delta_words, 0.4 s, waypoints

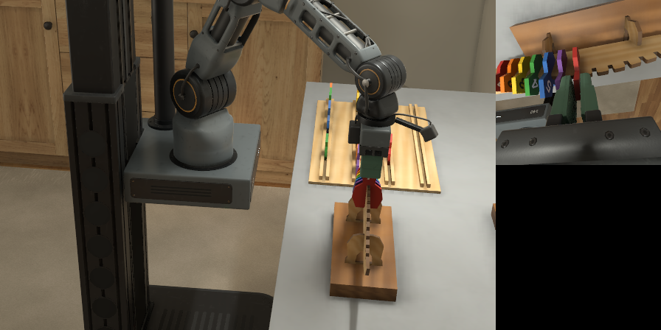R 250 710 1370, -1 100 0, -13 0 -99, 10. Base. Camera 888, 1 46 89, 100 -2 0

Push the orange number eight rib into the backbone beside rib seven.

R up 24 away 5 tipaway 0 open 1
